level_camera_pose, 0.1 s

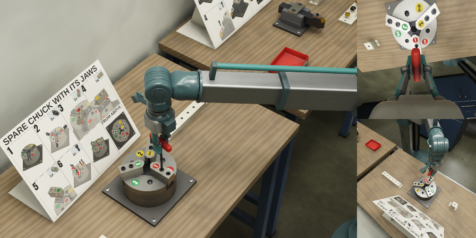R -56 1158 1020, 0 100 0, 72 0 70, 14. Base. Camera 1390, 0 72 70, 100 1 0
R486789505500600500572500570014 B500500500

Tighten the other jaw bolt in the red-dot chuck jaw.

R486790505500600500560500580000
